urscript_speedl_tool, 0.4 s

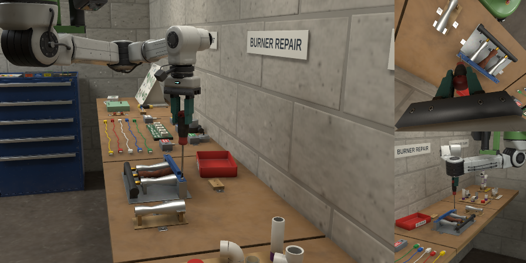R -42 237 1134, 0 100 0, -88 0 47, 31. Base. Camera 481, 0 23 97, 100 -1 0

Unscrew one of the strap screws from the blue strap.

speedl(in_tool([0.000, 0.005, 0.000, 0.00, 0.01, 2.21]), a=5)
rq_move(254)
set_base([0.000, 0.000, 0.000])
